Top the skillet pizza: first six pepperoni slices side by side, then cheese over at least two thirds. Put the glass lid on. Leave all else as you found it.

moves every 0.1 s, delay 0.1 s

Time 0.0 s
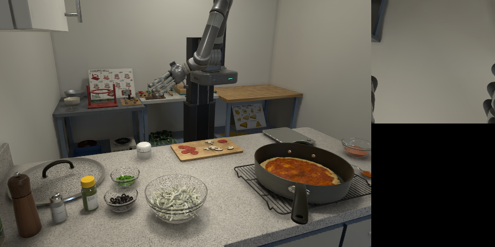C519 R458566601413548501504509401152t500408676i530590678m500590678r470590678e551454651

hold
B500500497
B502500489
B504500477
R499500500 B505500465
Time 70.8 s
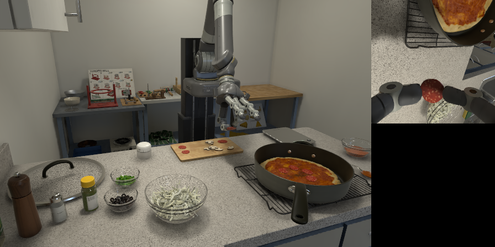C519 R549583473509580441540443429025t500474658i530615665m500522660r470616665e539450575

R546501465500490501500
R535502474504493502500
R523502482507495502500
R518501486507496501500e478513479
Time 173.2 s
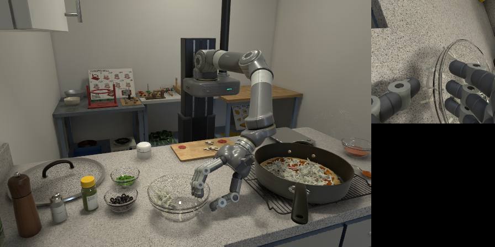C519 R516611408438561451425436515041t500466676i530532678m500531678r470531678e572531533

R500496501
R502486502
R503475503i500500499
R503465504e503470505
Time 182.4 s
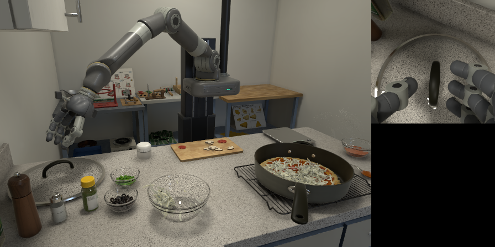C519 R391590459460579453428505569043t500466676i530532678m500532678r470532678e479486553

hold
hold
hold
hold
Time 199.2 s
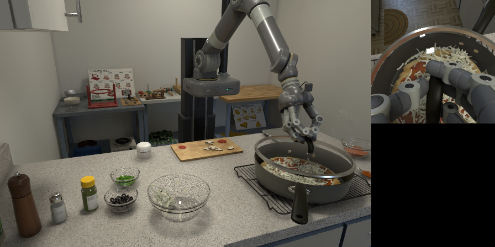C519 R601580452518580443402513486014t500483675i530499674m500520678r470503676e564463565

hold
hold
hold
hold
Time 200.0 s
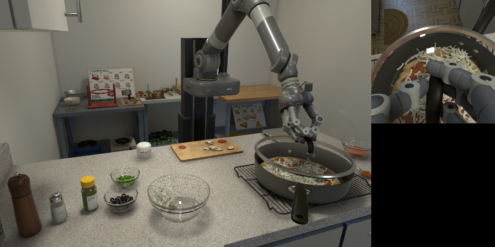C519 R601580452518580443402513486014t500483676i530499674m500520678r470504676e564463565

hold
hold
hold
hold
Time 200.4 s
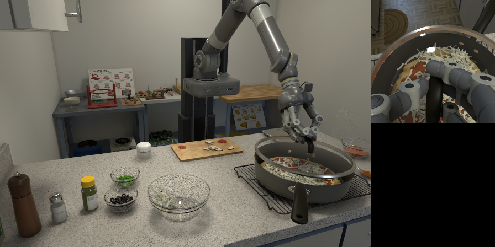C519 R601580452518580443402513486014t500483676i530499674m500520678r470504676e564463565

hold
hold
hold
hold
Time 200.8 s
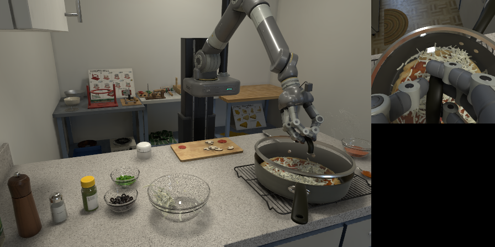C519 R601580452518580443402513486014t500483676i530499674m500520678r470504676e564463565

hold
hold
hold
hold
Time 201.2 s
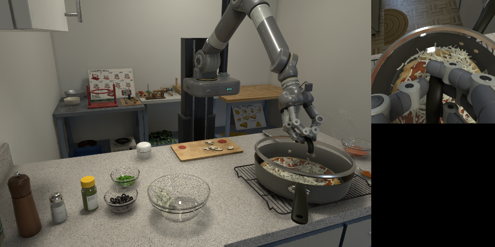C519 R601580452518580443402513486014t500483676i530499674m500520678r470504676e564463565

hold
R499502501500500499500
R499506501500500498500
R499507501500500498500
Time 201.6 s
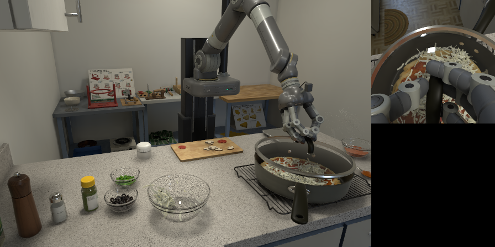C519 R601582452519580443402514487014t500483676i530499674m500520678r470504676e563464563

R499505501
R499505502
R499504501
R499504501
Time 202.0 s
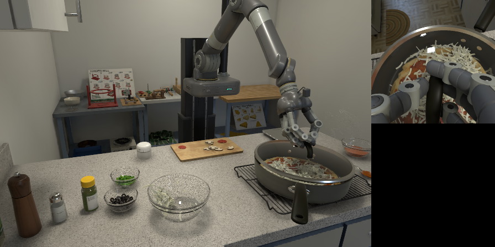C519 R601585452520580443402515486014t500483676i530499674m500520678r470504676e562465561

R500504501
R500502502
Rt500514495i500498500m500480492r500496499
hold
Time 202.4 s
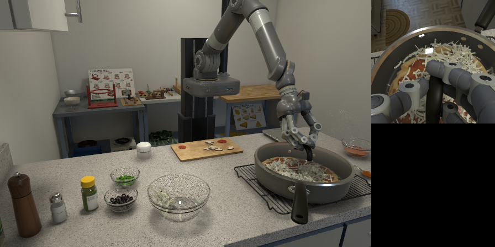C519 R601587451520579443402515486014t500483676i530499674m500520678r470503676e562466560

hold
hold
hold
hold
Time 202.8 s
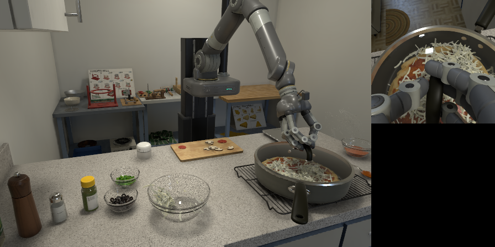C519 R601587452520579443402515486014t500483676i530497674m500520678r470503676e562466560

hold
hold
hold
hold
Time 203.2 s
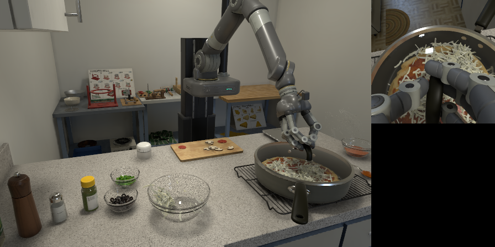C519 R601587452520579443402515486014t500483676i530497674m500520678r470503676e562466561

hold
hold
hold
hold
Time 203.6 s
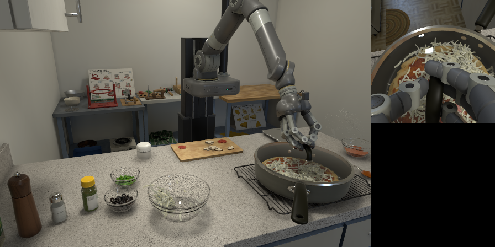C519 R601587452520579443402515486014t500483676i530497674m500520678r470503676e562466561

hold
hold
hold
hold
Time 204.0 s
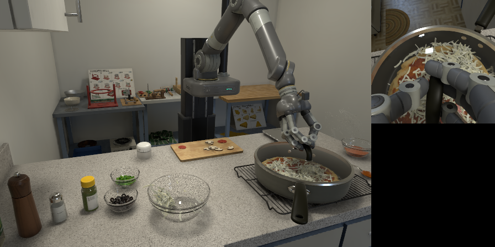C519 R601587452520579443402515486014t500483676i530497674m500520678r470503676e562466561

hold
hold
hold
hold
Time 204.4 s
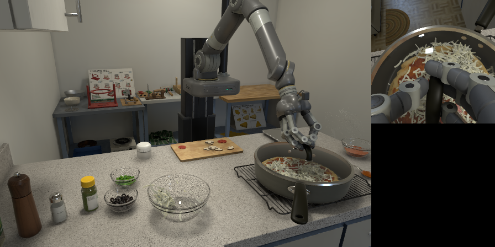C519 R601587452520579443402515486014t500483676i530497674m500520678r470503676e562466561

hold
hold
hold
hold
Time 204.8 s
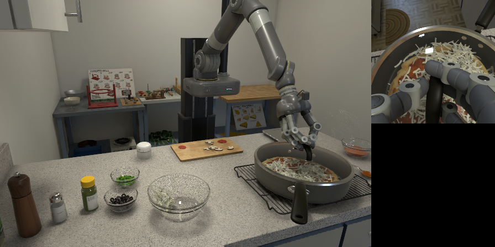C519 R601587452520579443402515486014t500483676i530497674m500520678r470503676e562466561

hold
hold
hold
hold
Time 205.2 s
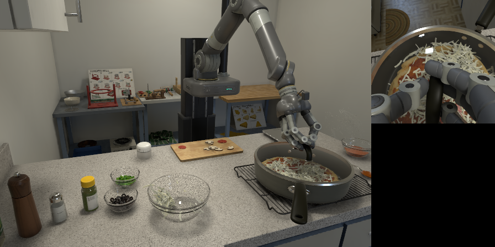C519 R601587452520579443402515486014t500483676i530497674m500520678r470503676e562466561

R500502499t500509497m500487496r500497499
Rt500502499m500497499r500499500
Rt500499500i500501500m500501500r500501500
Rt500498500i500503500m500502500r500503500
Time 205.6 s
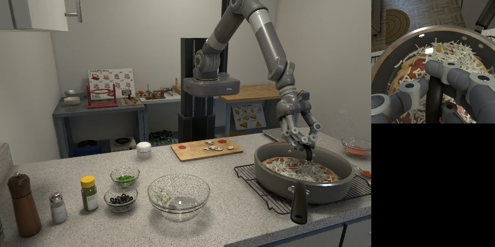C519 R601587452520579443402515486015t500482676i530497674m500521678r470503676e562466560

Rt500496500i500504500m500504500r500505500
Rt500494500i500509501m500505500r500508501
Rt500487500i500524503m500513500r500519501
Rt500480500i500531503m500520500r500523501
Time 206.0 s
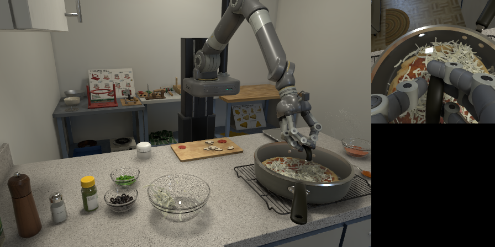C519 R601588452520580443402515486022t500479676i530502674m500524678r470507676e562466560

Rr500521501
Ri500519501m500509500r500523501
Rm500500499r500524501
R499502500m500496500r500523501
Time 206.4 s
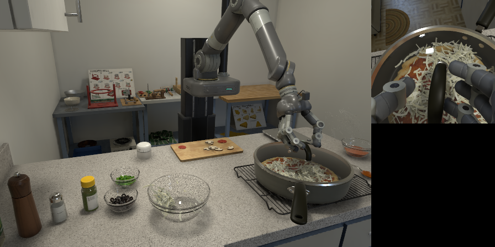C519 R601587452520579443402515486059t500460676i530534678m500542678r470530676e562466561

R499499501r500520501
R498490502i500502500
R498478503r500509501
R497467506r500494501
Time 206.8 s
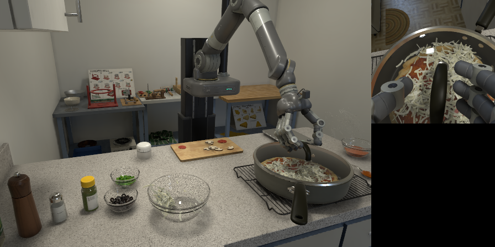C519 R601584452520580443402515487056t500459676i530538678m500539678r470551677e562463563

R496463512r500489501
R494462520r500489501
R491463527r500493500
R490464530
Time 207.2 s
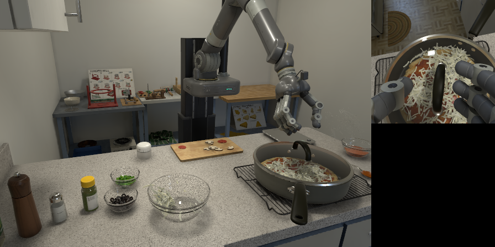C519 R599569457520579443402515486056t500459676i530539678m500539678r470542678e559456572

R490469527
R493477520
R496485513
R498493506
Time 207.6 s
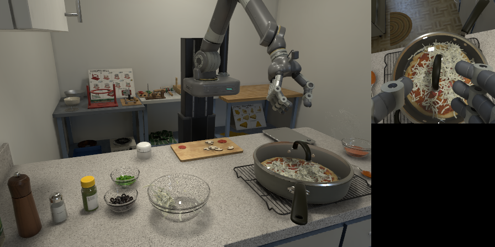C519 R595556469520579442402515486056t500459676i530539678m500538678r470539678e553447587

hold
hold
R500500500
hold
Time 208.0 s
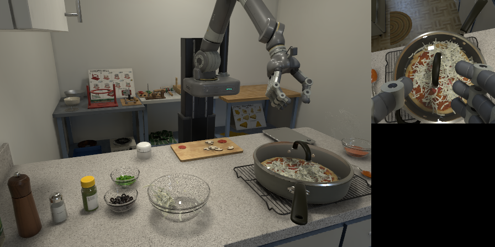C519 R594554470520580443402515486056t500459676i530539678m500538678r470539678e552446589

hold
hold
hold
hold
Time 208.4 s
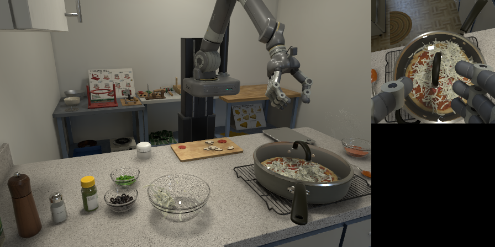C519 R594554471520580443402515486056t500459676i530539678m500538678r470539678e552446589

hold
hold
hold
hold
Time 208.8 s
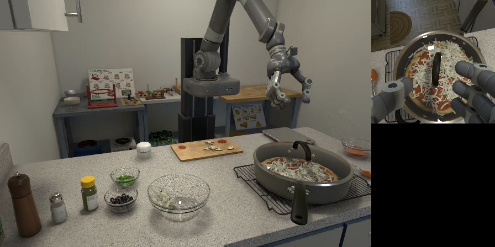C519 R594554471520580443402515486056t500459676i530539678m500538678r470539678e552446589

hold
hold
hold
hold
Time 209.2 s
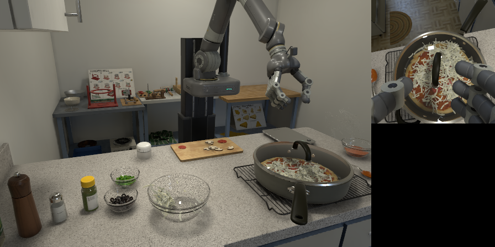C519 R594554471520580443402515486056t500459676i530539678m500538678r470539678e552446589

hold
hold
hold
hold
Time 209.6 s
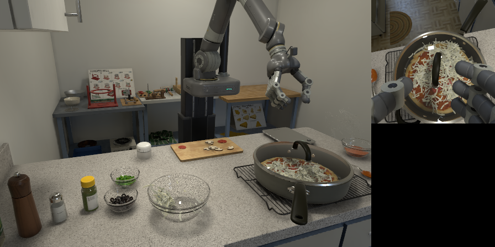C519 R594554471520580443402515486056t500459676i530539678m500538678r470539678e552446589

hold
hold
hold
hold
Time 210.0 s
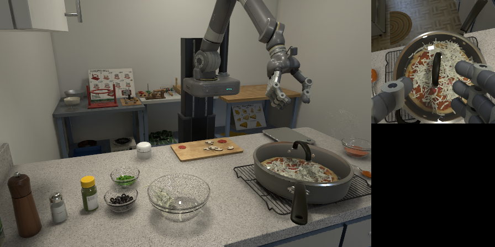C519 R594554471520580443402515486056t500459676i530539678m500538678r470539678e552446589

hold
hold
hold
hold
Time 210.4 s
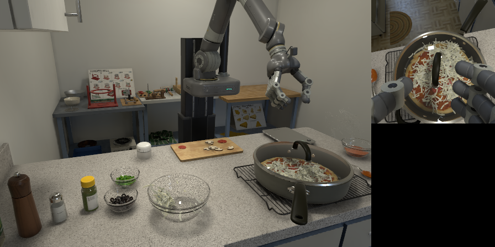C519 R594554471520580443402515486056t500459676i530539678m500538678r470539678e552446589

hold
hold
hold
hold
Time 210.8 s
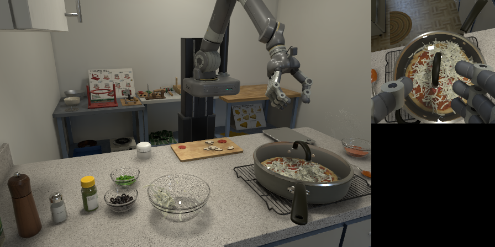C519 R594554471520580443402515486056t500459676i530539678m500538678r470539678e552446589

hold
hold
hold
hold
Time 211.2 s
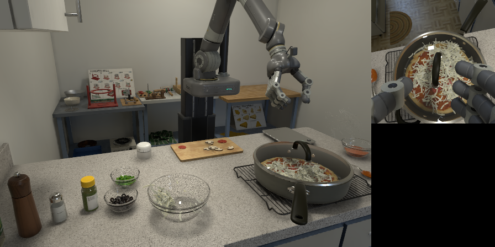C519 R594554471520580443402515486056t500459676i530539678m500538678r470539678e552446589

hold
hold
hold
hold
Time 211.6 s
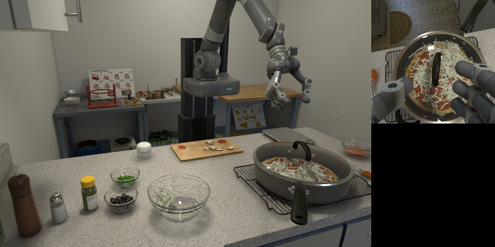C519 R594554471520580443402515486056t500459676i530539678m500538678r470539678e552446589

hold
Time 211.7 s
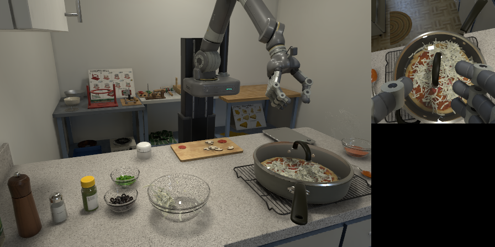C519 R594554471520580443402515486056t500459676i530539678m500538678r470539678e552446589

hold
hold
hold
hold
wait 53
done
